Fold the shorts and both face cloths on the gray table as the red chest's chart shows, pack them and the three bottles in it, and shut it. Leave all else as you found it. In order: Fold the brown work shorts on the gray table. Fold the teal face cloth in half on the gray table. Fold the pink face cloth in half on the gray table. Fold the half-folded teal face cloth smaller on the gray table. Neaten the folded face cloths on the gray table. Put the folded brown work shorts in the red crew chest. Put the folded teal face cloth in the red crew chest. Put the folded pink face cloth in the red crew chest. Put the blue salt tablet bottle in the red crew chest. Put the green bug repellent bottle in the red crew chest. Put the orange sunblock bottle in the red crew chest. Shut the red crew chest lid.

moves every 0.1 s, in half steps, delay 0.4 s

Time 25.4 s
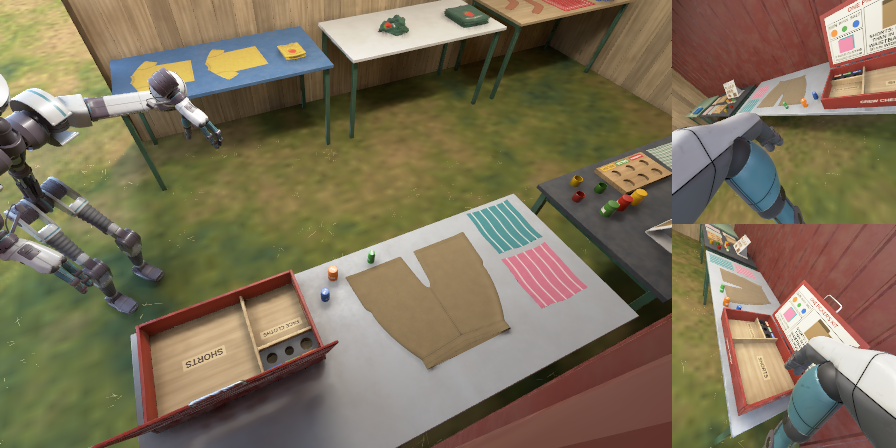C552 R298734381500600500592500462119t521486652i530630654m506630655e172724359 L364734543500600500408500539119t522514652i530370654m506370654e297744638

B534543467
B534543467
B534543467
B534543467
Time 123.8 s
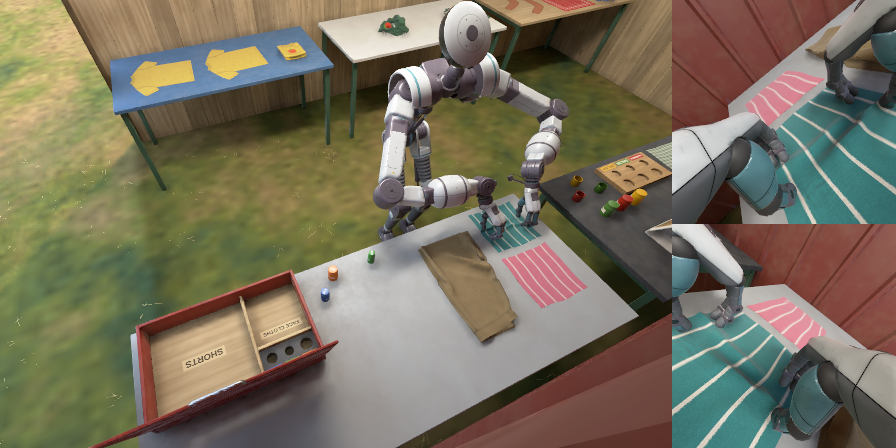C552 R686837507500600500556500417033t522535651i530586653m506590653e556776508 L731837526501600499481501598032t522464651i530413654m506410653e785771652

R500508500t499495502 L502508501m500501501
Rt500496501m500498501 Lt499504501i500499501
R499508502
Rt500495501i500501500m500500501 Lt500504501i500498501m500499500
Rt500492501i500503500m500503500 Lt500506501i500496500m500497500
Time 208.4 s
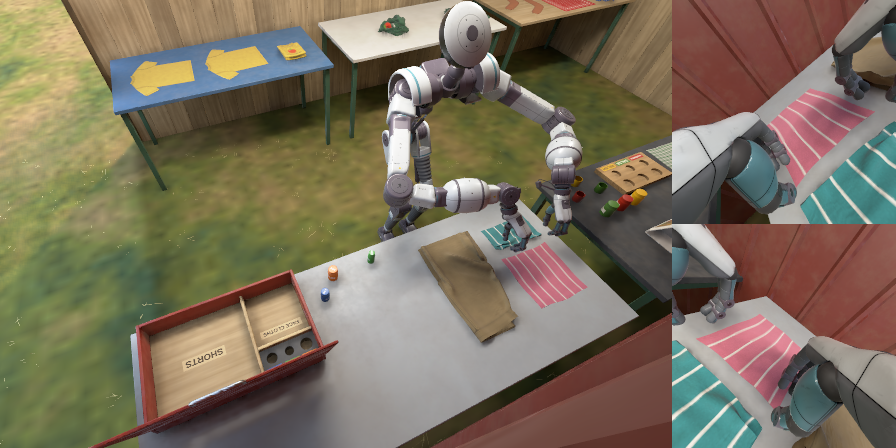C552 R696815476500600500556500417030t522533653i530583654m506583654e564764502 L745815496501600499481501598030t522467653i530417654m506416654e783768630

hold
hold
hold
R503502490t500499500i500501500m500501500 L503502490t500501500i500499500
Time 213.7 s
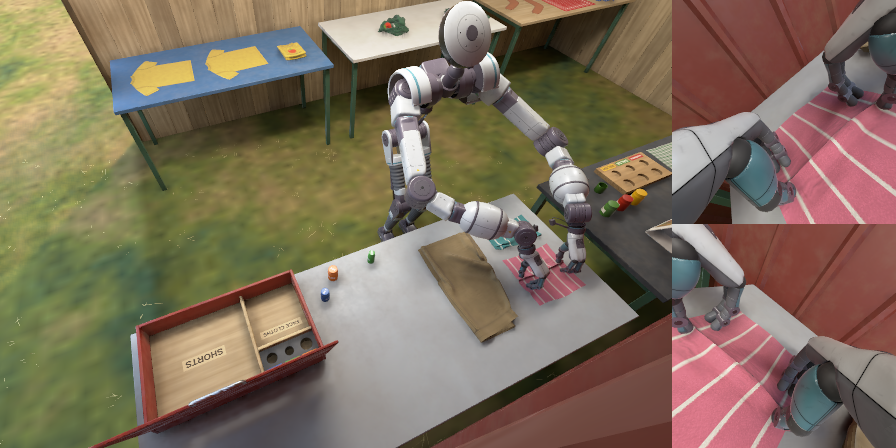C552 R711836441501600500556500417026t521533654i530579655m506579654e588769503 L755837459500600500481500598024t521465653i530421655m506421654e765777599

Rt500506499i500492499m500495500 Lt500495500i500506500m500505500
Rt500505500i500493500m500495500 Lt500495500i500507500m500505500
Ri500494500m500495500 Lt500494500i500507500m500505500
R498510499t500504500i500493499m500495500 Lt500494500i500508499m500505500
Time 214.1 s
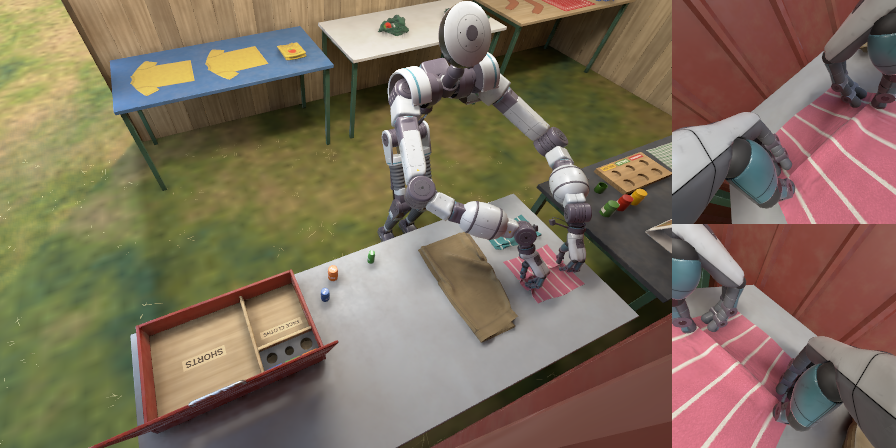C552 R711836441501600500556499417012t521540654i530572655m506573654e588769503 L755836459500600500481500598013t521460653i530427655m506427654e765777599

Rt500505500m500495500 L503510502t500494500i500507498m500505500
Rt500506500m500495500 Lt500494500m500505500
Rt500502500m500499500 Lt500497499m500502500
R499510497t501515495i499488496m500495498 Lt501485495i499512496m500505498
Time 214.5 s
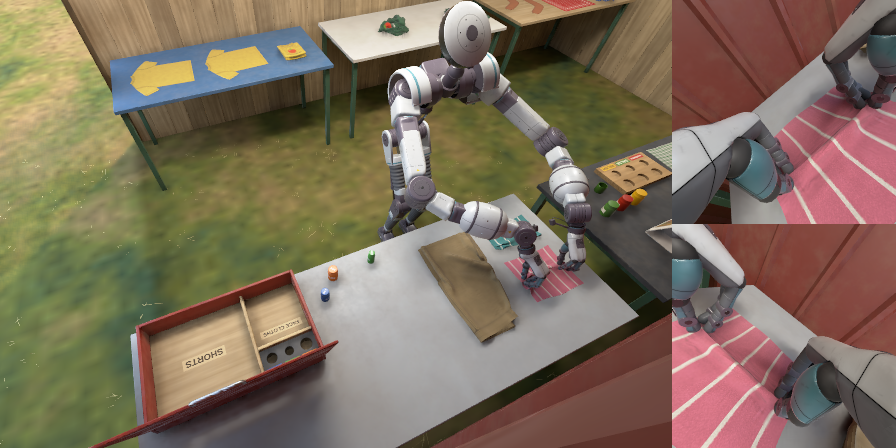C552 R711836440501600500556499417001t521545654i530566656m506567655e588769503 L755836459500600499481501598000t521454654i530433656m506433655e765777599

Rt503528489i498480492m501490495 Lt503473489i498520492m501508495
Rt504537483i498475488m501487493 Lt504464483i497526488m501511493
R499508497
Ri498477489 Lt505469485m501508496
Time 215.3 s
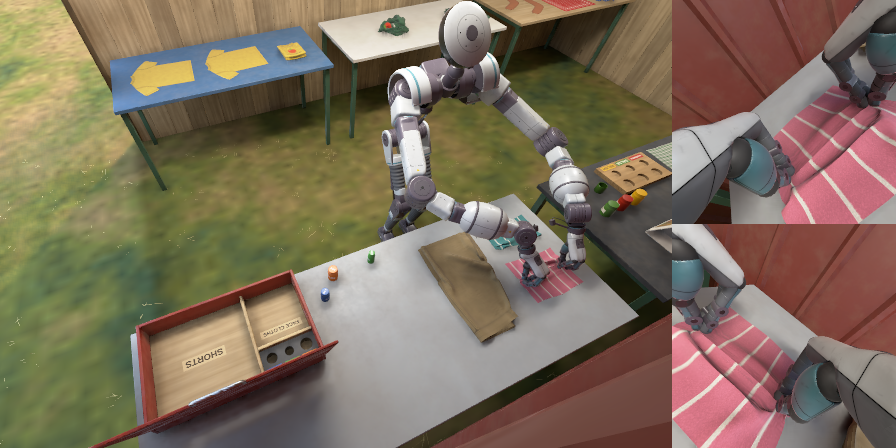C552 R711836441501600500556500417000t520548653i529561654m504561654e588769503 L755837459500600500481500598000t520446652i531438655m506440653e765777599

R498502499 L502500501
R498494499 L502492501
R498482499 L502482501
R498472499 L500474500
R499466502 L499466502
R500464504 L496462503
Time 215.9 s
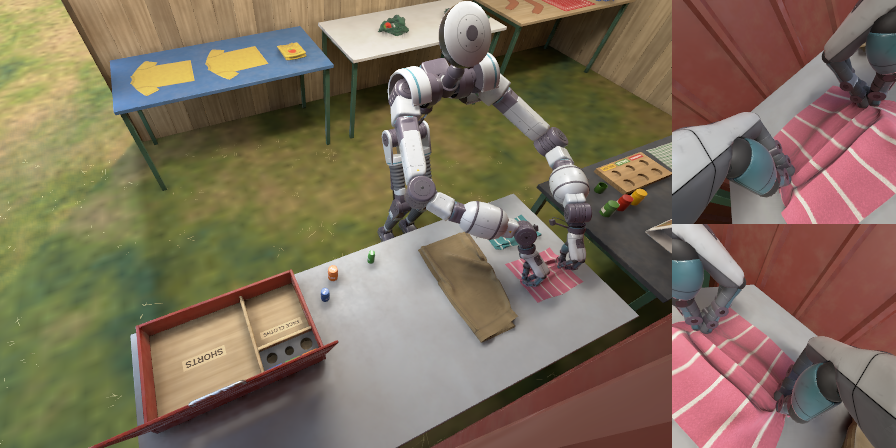C552 R711836441500600500556500417000t520549653i530560654m504561654e588768503 L755836459500600500481500598000t520447652i531438655m507440653e765777599

R499460506 L497460505
R497458505e492476491 L496458507
R495456509 L497456510t501500500i498499499m499497501
R495452513 L496454511
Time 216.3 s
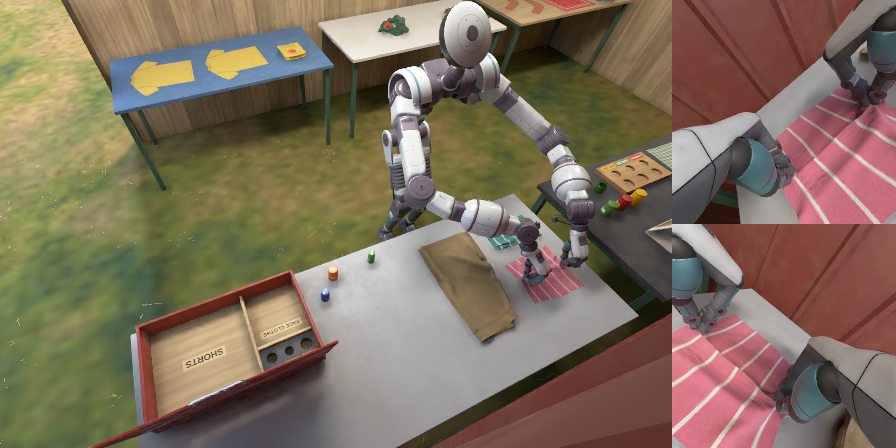C552 R711830441500600500556499417000t520549653i530560654m504561654e587767502 L755831459500600500481500598000t520447652i531439655m507440653e766775599

R493452517 L493452517t501496499i498503498m499498500
R494454519 L491452520t503484494i499513495m500503498e517478514
R492456523 L491454525t503486494i500512495m500503498e520478518
R489458528 L491458527t502494498i500507498m500500499
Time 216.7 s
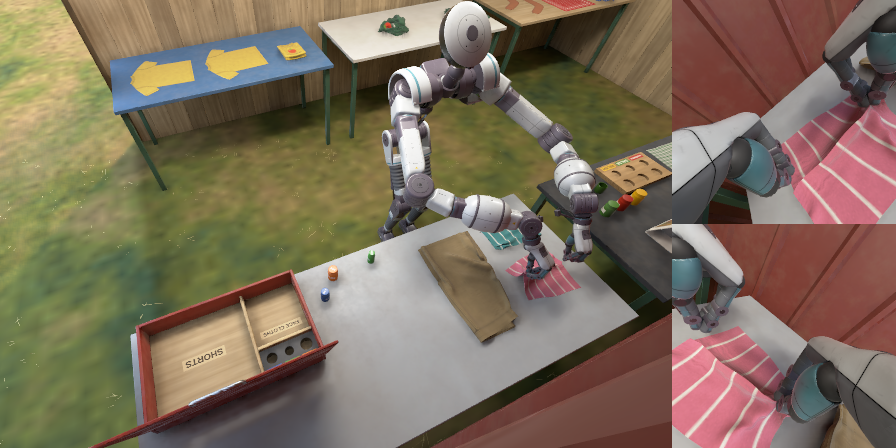C552 R710820443500600500556499417000t520549653i530560654m504561654e584762501 L755821461501600500481500598000t520447652i530435655m506438654e769772600

R487464532 L487466532t501500500i500503499m500498501
R488466534 L486466533t500501500i500501499m499498501
R485472535 L487472536t500501499i500501499
R486478538e479488497 L486478538
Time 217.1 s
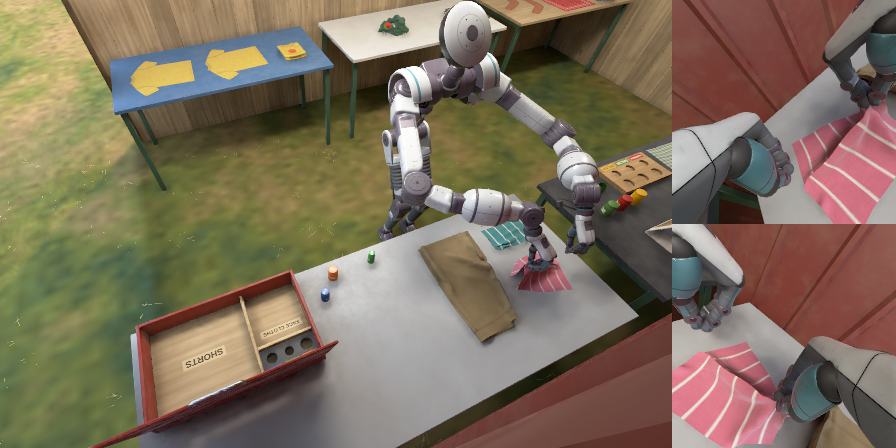C552 R708812446501600499556499417000t520549653i530560654m504561654e581759500 L753812465501600500481500598000t520446652i531435655m506438653e772768603

R486484538e481488496 L487484536
R488486534 L486488533
R488492530 L488494530m501500500
R490494526 L489494528
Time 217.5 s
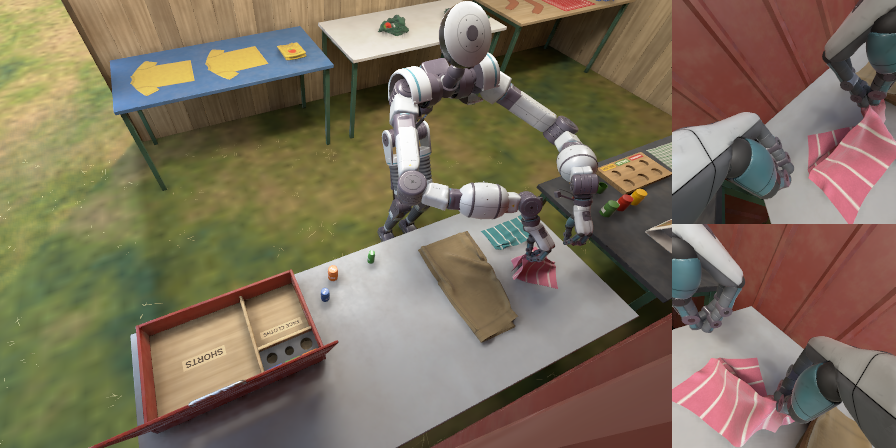C552 R705805454501600499556499417000t520549653i530560654m504561654e577757499 L750805472501600500481500598000t520448652i531435655m505437654e775767608

R492496523 L492496523t501499500
R492498518 L495498518
L495498509
R498500503
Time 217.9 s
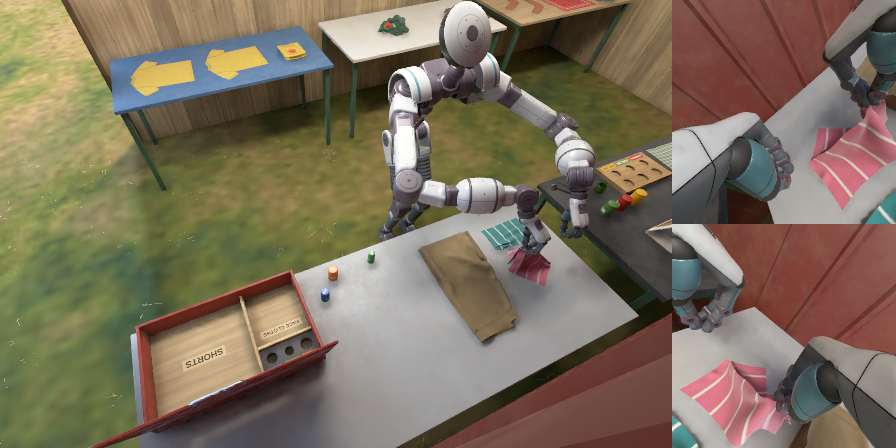C552 R703803460500600499556499417000t520549653i530560654m504561654e572756499 L747803479501600500481500598000t520448651i531435655m505437654e778766613

Lt501499500i499502500
hold
hold
hold
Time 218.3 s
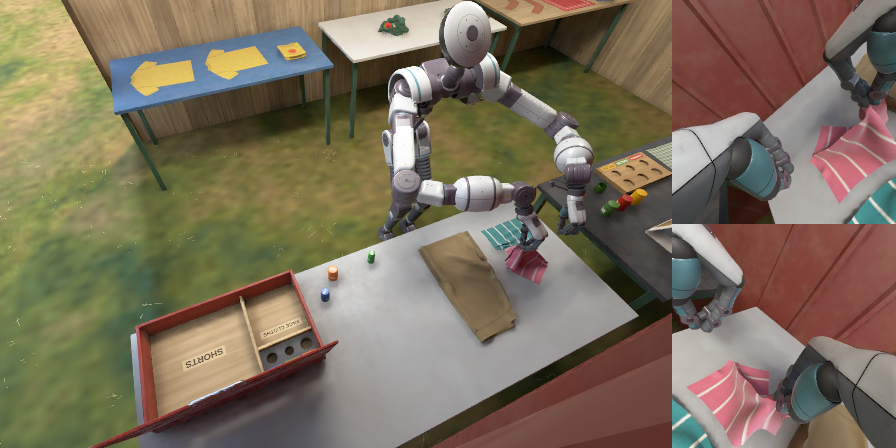C552 R701802464500600500556500417000t520549653i530560654m504561654e571756499 L746802482500600500481500598000t520448652i531435655m506436654e779766616

hold
hold
hold
hold
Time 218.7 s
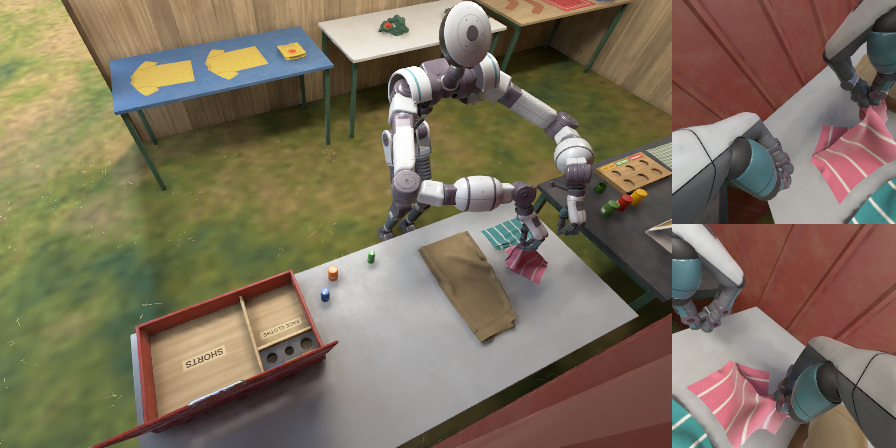C552 R701802464500600500556500417000t520549653i530560654m504561654e571756499 L746803482500600500481500598000t520449652i530435655m506436654e779766616

L498504495499502502500t501499500i500501499
L495508488499506502500t501501500i500499499m500498500
L495512481500508500500t501507501i500492501m500493501
L493514475500510500500t501506501i500495501m500496501e492498482
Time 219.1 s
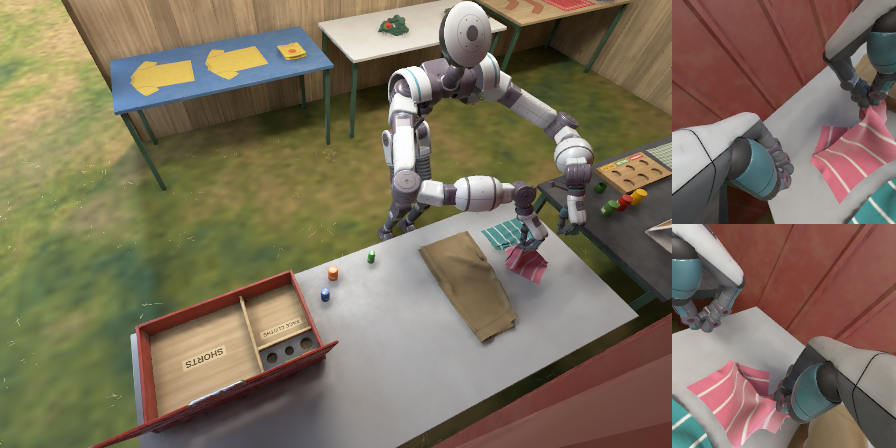C552 R701802463500600500556500417000t520549653i530560654m504561654e571756499 L746803482500600500481500598000t520449652i530435655m506436654e779766616

L492518473500510500500t501507501i500494500m500494500
L492520470500512500500t500503500i500498499m500498500
L489526471500512500500t500505500i500496499m500495500
L490528469498510499500t500502500i500498500m500498500
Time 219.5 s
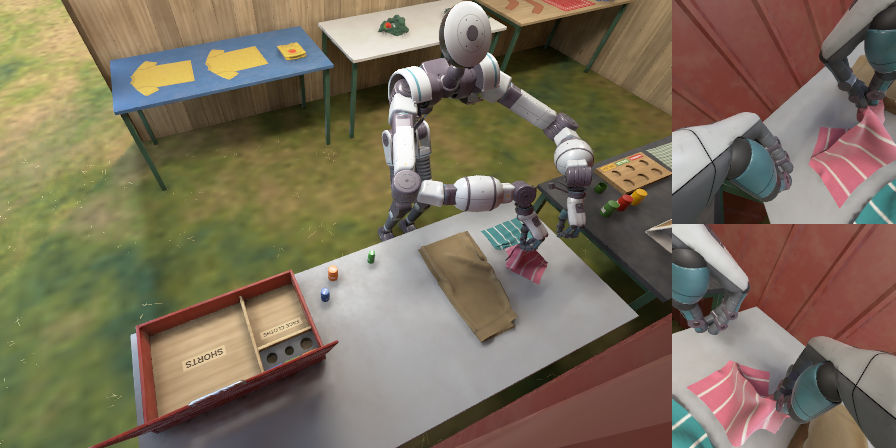C552 R701802464500600500556500417000t520549653i530560654m504561654e571756499 L745804479500600500485500599000t520452652i530431655m506432654e778767614

L488534468498510499500t500504500i500496500m500495500
L487538470500512500500t501501500i499498500m500497500
L488540473499512502500t501505500i499495500m500494500
L489542475499512502500t501502500i500498500m500498500
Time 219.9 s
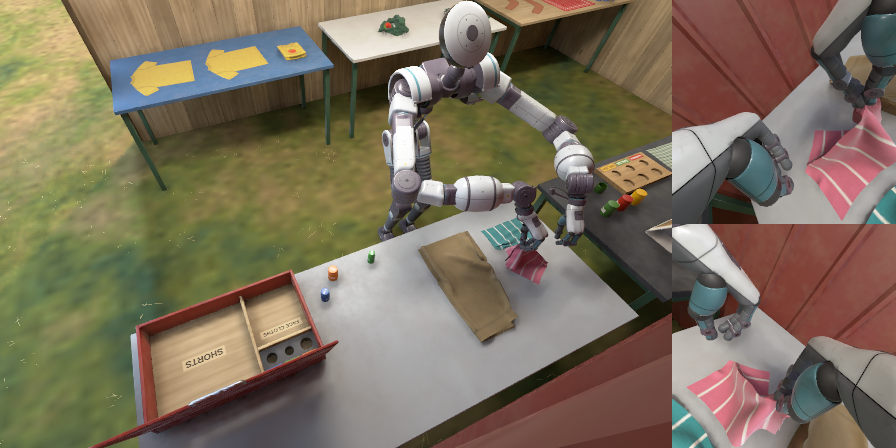C552 R701802464500600500556500417000t520549653i530560654m504561654e571756499 L743809473500600500493500600010t521458653i530427654m506428655e776767609

L488544480500510500500t500505500i500496500m500495500
L487544481498510499500t500502500i500498500m500498500
L490544485498510499500t500505500i500495500m500495500
L491544488500510500500t500507500i500493500m500493500e490510490
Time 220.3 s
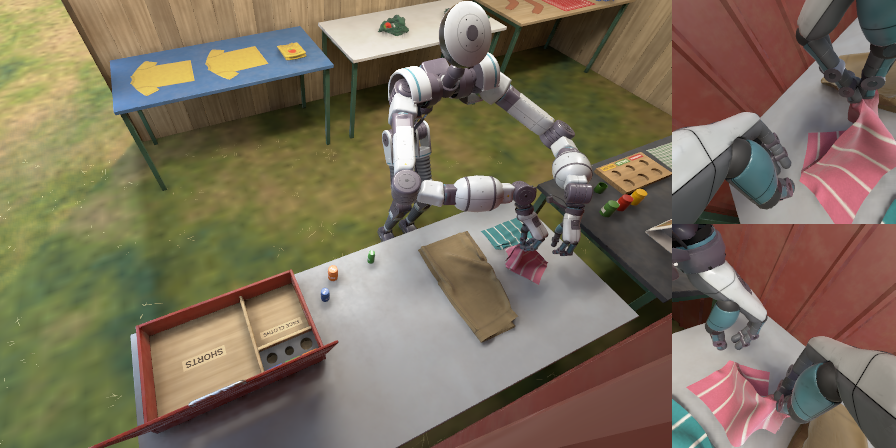C552 R701802463500600500556500417000t520549653i530560654m504561654e571756499 L741818467499600500502500600019t521462653i530422655m506422654e771771603

L492540491500510500500t500510500i500490500m500490500
L493538492500510500500t500511500i500490500m500489500
L494536494i500493500m500493500
L493530496499504502500
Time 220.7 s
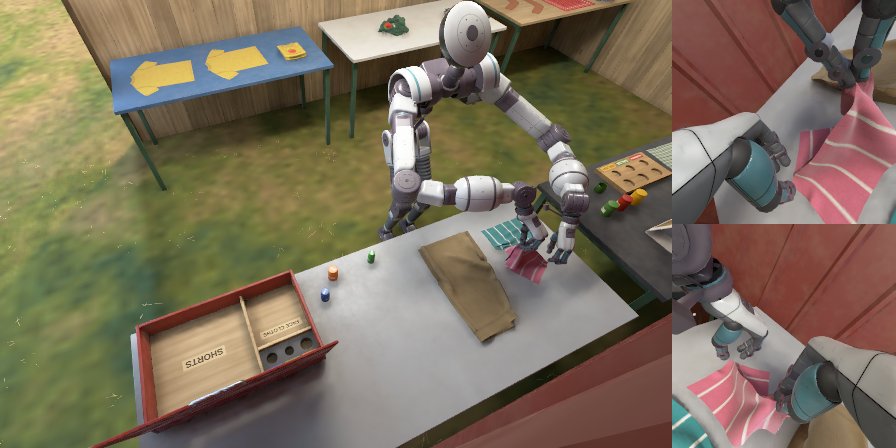C552 R701802464500600500556500417000t520549653i530560654m504561654e571756499 L738827463500600500510500600029t521467653i530417654m506417654e768774600

L494524499
L497518498
L498510499
hold
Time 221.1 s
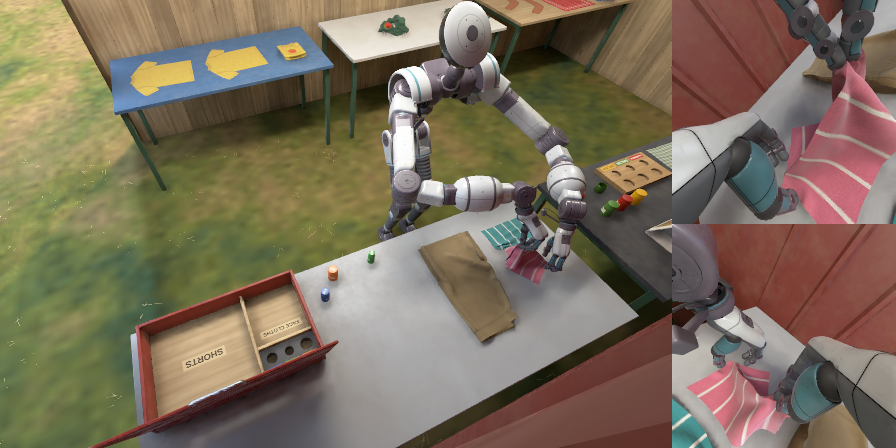C552 R701802463500600500556500417000t520549653i530560654m504561654e571756499 L737834462499600500515500599049t521477653i530407655m506407654e765777599

hold
hold
L500502500
Lt500496500i500503500m500503500
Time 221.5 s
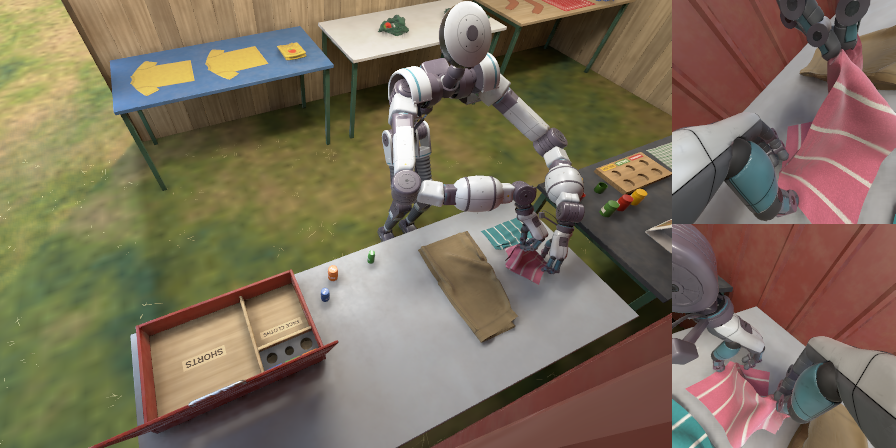C552 R701802464500600500556500417000t520549653i530560654m504561654e571756499 L737836462499600500515500599050t521477653i530407655m506407654e765778599

Lt500495500i500505500m500505500
Lm500505500
Lt500496500i500505500m500505500
Li500505500m500505500
Lt500497500i500505500m500505500
Lt500497500i500505500m500505500
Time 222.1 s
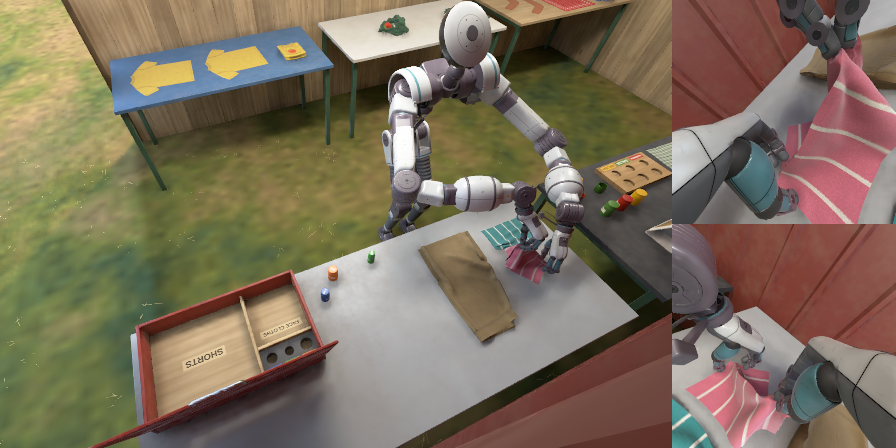C552 R701802464500600500556500417000t520549653i530560654m504561654e571756499 L736836462499600500515500599045t521475653i530410655m506409654e765778599

Lt500497500i500505500m500505500
Lt500497500i500505500m500505500
Lt500497500i500505500m500505500
Lt500496500i500505500m500505500
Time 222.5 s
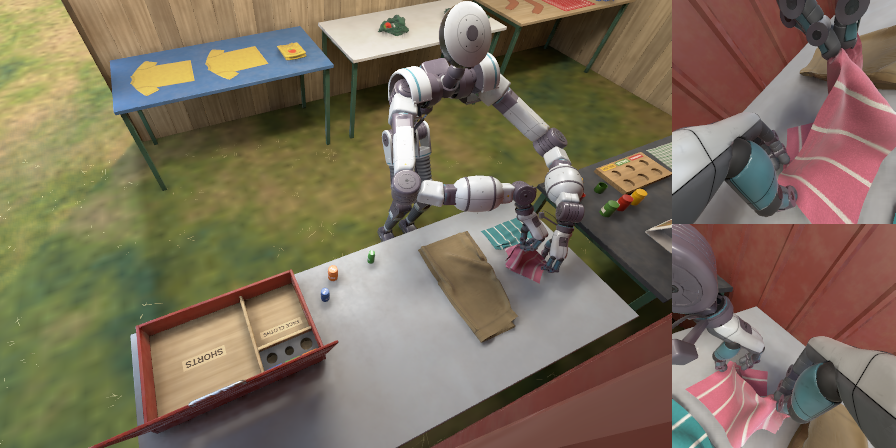C552 R701802464500600500556500417000t520549653i530560654m504561654e571756499 L736836462499600500515500599034t521470653i530416655m506416654e765778599

Li500505500m500505500
Lt500496500i500505500m500505500
Lt500496500i500505500m500505500
Lt500496500i500505500m500505500
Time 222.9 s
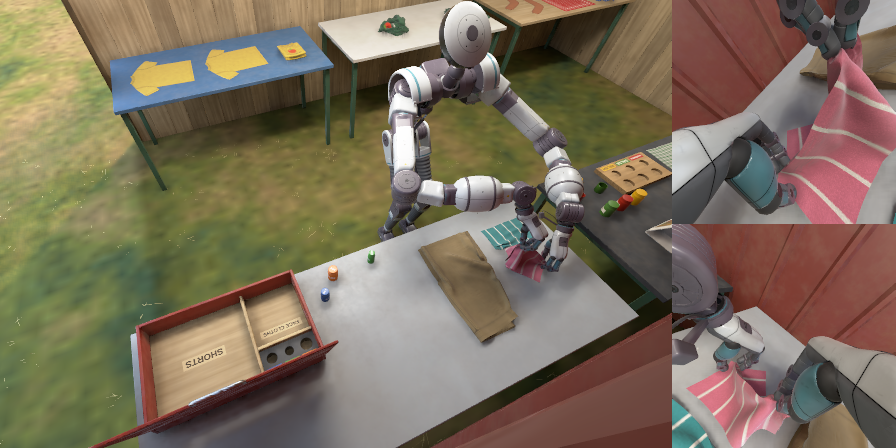C552 R701802464500600500556500417000t520549653i530560654m504561654e571756499 L736836462499600500515500599024t522467653i530422655m506423655e765778599

Lt500496500i500506500m500505500
Lt500496500i500506500m500505500
Lt500496500i500506500m500505500
Lt500496500i500506499m500506500
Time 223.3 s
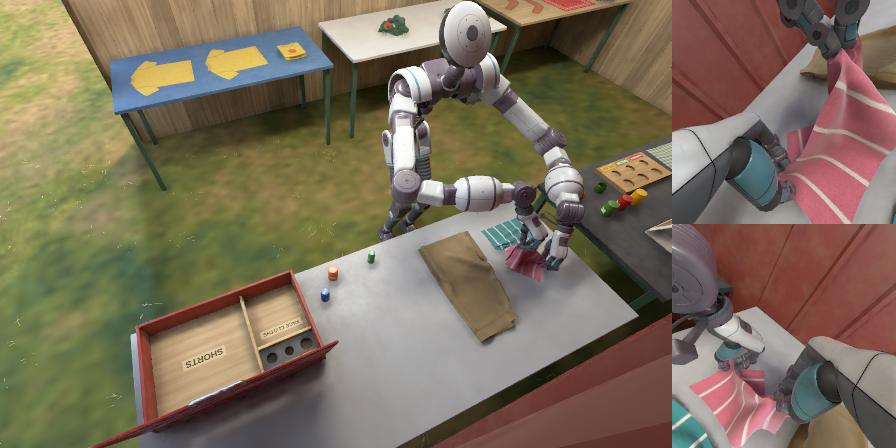C552 R701802464500600500556500417000t520549653i530560654m504561654e571756499 L736836462499600500515500599014t522463653i530428655m506429655e765778599

Lt499495500i500506499m500506500
Lt499495500
Lt500494500
Lt500493499
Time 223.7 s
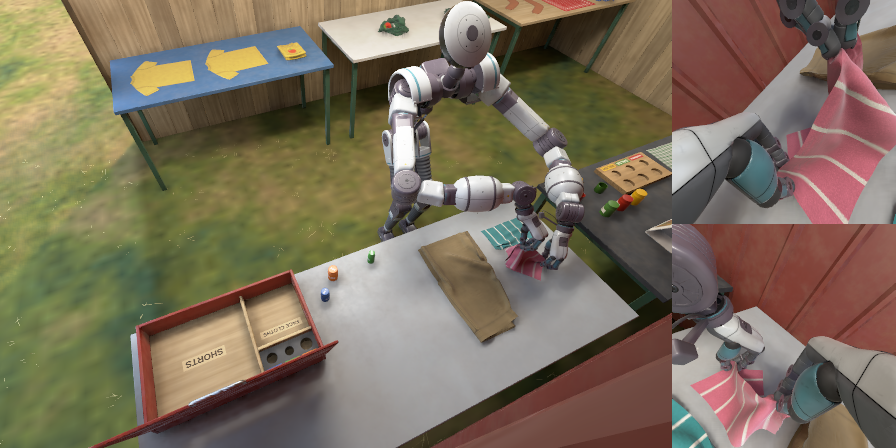C552 R701802464500600500556500417000t520549653i530560654m504561654e571756499 L736836462499600500515500599004t522459653i530434655m506434655e765778599

L500500500i500505498m500502498
Lt501487496i499510496m501504497
Lt502482494i499513495m501506497
Lt502481493i499514495m501506497
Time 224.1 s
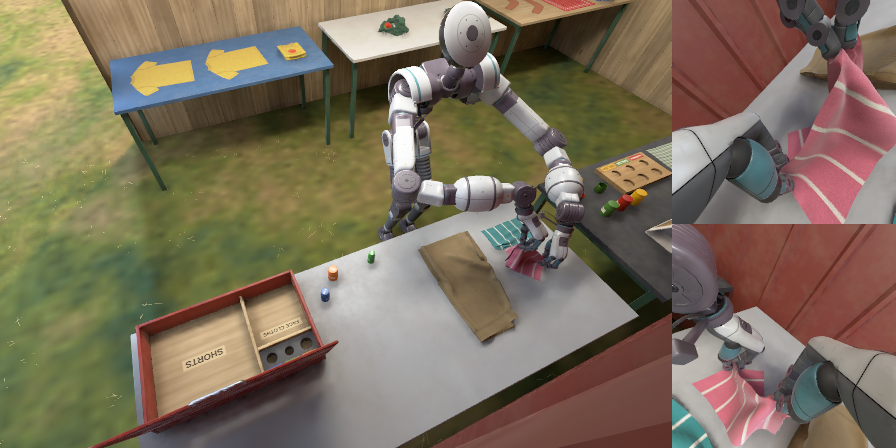C552 R701802464500600500556500417000t520549653i530560654m504561654e571756499 L736836462499600500515500599000t521456654i530437655m506439655e765778599

hold
hold
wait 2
L503494504499498497500
L506486510499496497500
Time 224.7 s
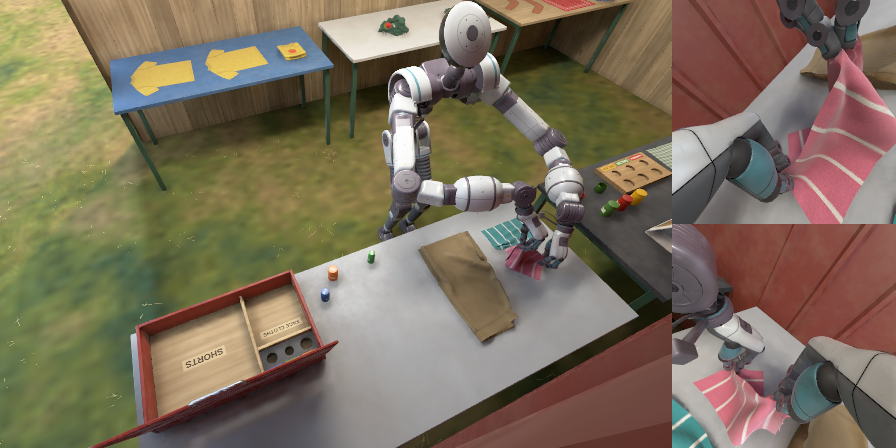C552 R701802464500600500556500417000t520549653i530560654m504561654e571756499 L736836462499600500515500599000t521456654i531439654m506440654e765778599

L510480515499492497500
L513478517500492500500
L515474518500492500500
L518470521500490500500
L517466523500488500500
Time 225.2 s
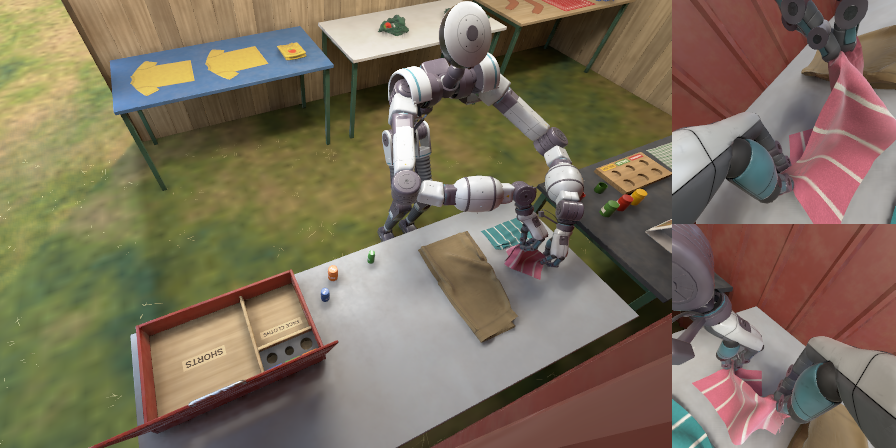C552 R701802463500600500556500417000t520549653i530560654m504561654e571756499 L737834463500600500513500599000t521456654i531439654m506440654e766778600

L518464524502488501500
L518458526502488501500e522478522
L517456528500488500500
L516456529500488500500
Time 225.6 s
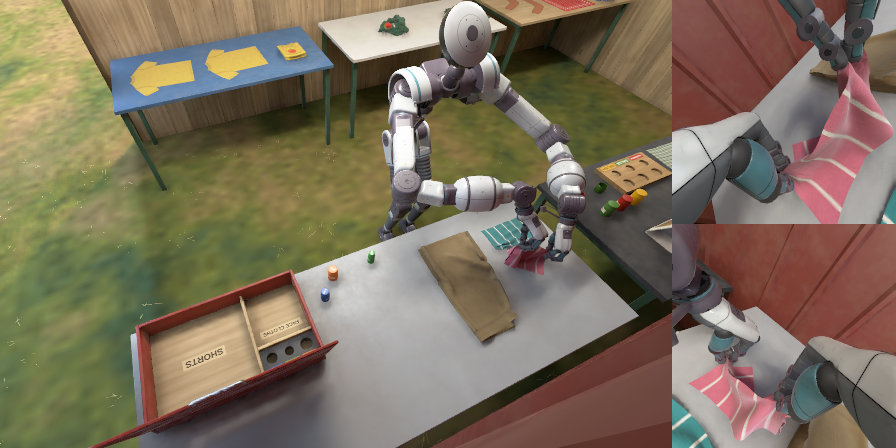C552 R701802463500600500556500417000t520549653i530560654m504561654e571756499 L741828468501600499505501600000t521456654i531439654m506440654e770776605

L512456527500488500500
L509454526500488500500
L505454524502488501500
L503456520503490499500
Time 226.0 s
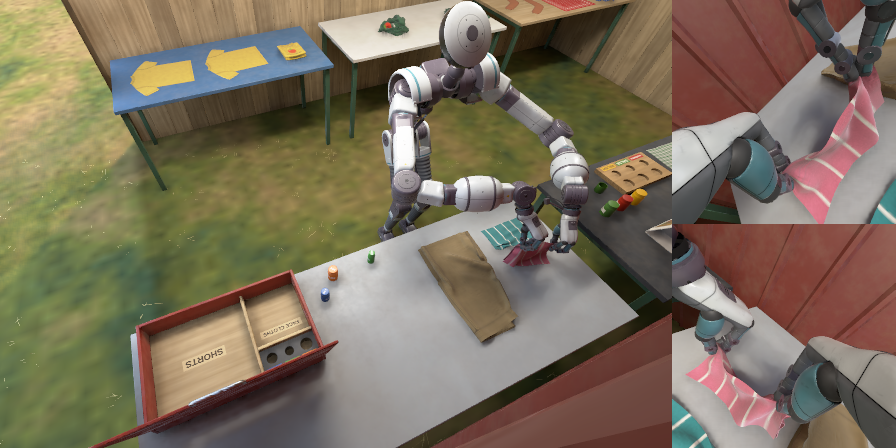C552 R701802464500600500556500417000t520549653i530560654m504561654e571756499 L744819473500600499496501600000t521456654i531439654m506440654e774772610

L499460518501490498500
L498466515500490500500
L498470515500492500500
L499474511502494501500
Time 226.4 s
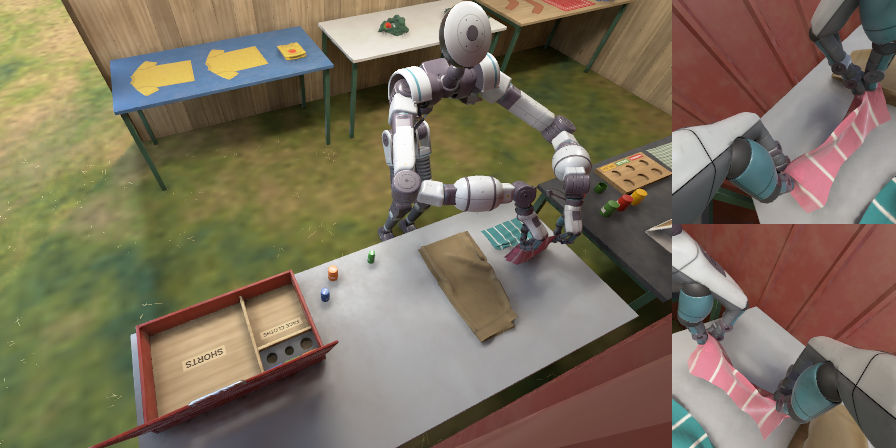C552 R701802464500600500556500417000t520549653i530560654m504561654e571756499 L746811478500600500489500599000t521456654i531439654m506440654e776770613

L498480508502494501500e506486501
L498488503
hold
hold
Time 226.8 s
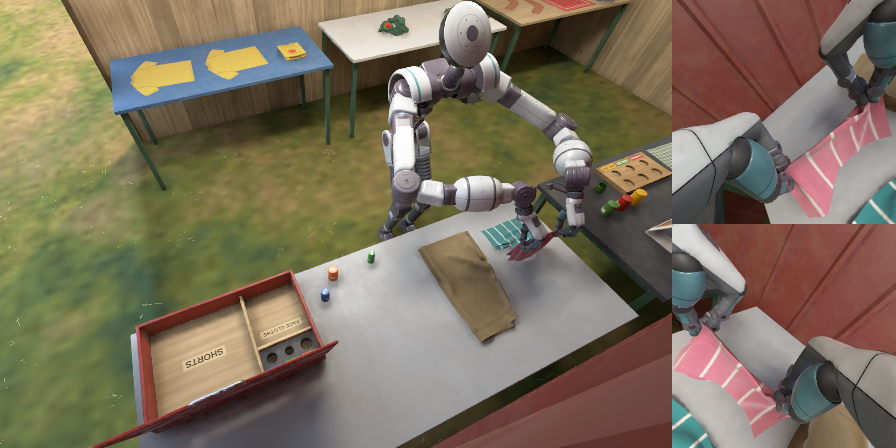C552 R701802464500600500556500417000t520549653i530560654m504561654e571756499 L745804481501600499483501599000t521456654i531439654m506440654e778768615

hold
hold
hold
hold
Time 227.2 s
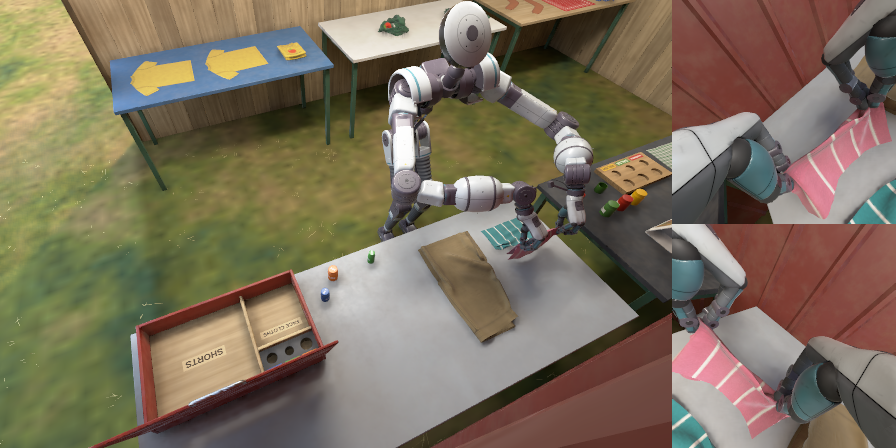C552 R701802464500600500556500417000t520549653i530560654m504561654e571756499 L745802482500600500481500598000t521456654i531439654m506440654e779766615

hold
hold
hold
hold
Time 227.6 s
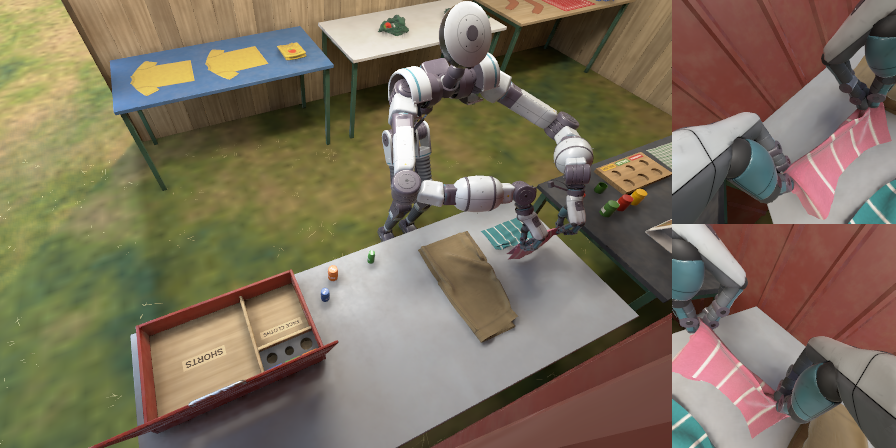C552 R701802464500600500556500417000t520549653i530560654m504561654e571756499 L745802482500600500481500598000t521456654i531439654m506440654e779766615

hold
hold
hold
hold
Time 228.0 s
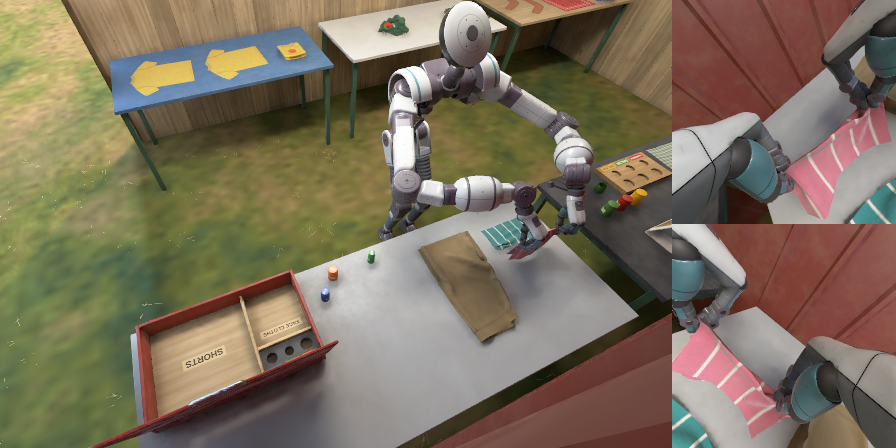C552 R701802464500600500556500417000t520549653i530560654m504561654e571756499 L745802482500600500481500598000t521456654i531439654m506440654e779766615

hold
R502508497 L501508498
R503518495 L503518495
R505526491 L505524491
R504526489 L504524489
R503524486 L505524487
R503524486 L505528487
R506526485e509504500 L506528485498500499500
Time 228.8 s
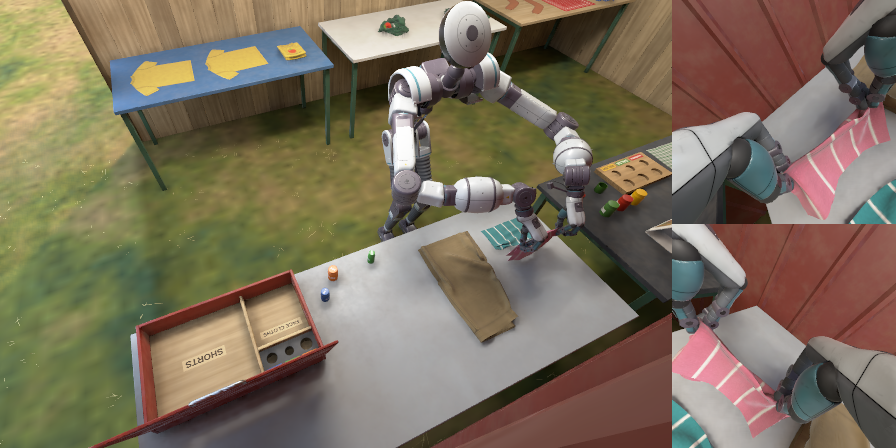C552 R702804463500600500556500417000t520549653i530560654m504561654e571757499 L745805481500600500481500598000t521456654i531439654m506440654e778766615

R507528483 L507528483
R509528480 L511528481
R509528480 L509528480
R507530479 L510528478
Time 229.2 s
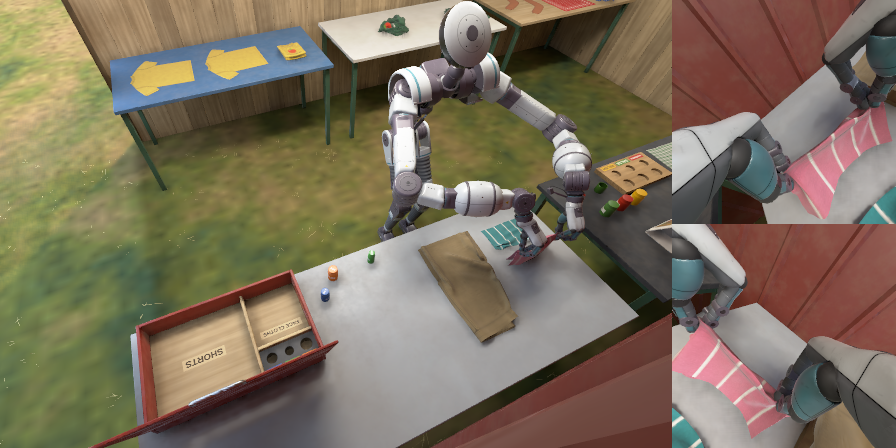C552 R703810460500600500556500417000t520549653i530560654m504561654e572759500 L747810478500600500481500598000t521456654i531439654m506440654e777768613

R508530477 L510528478
R509530475 L511528476
R510528474 L512528475
R511526472 L513526473
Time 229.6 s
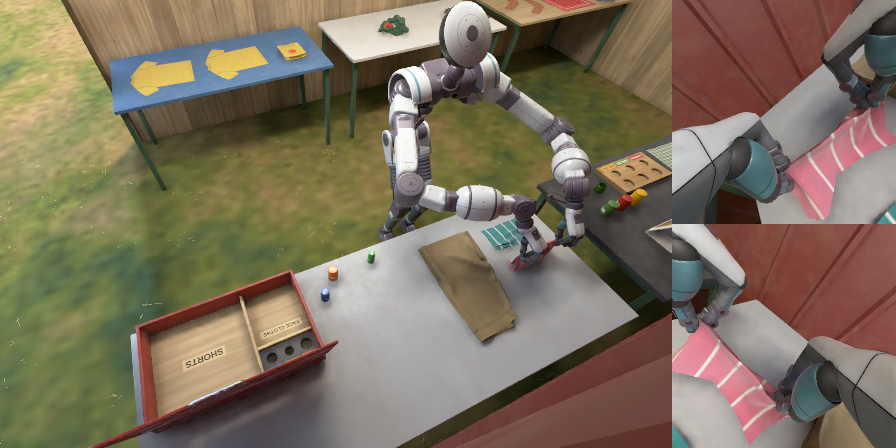C552 R705815456500600500556500417000t520549653i530560654m504561654e575761500 L748816474500600500481500598000t521456654i531439654m506440654e775771611

R511526472 L511526472
R511524472 L511526472e488500477
R511524472 L514524471
R512524470e524500502 L515522469
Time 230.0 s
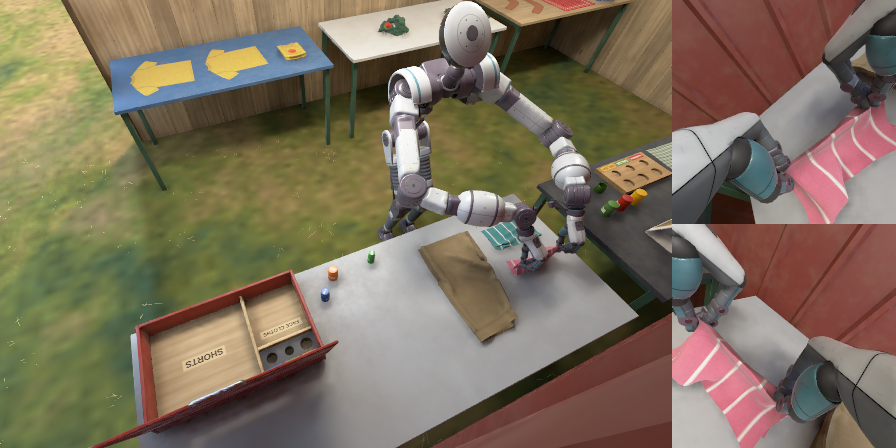C552 R707821451500600500556500417000t520549653i530560654m504561654e578763501 L751821469500600500481500598000t521456654i531439654m506440654e773773608

R510524469 L514524471
R513520468 L514522471
R512518470 L514520471
R510518469 L515516469
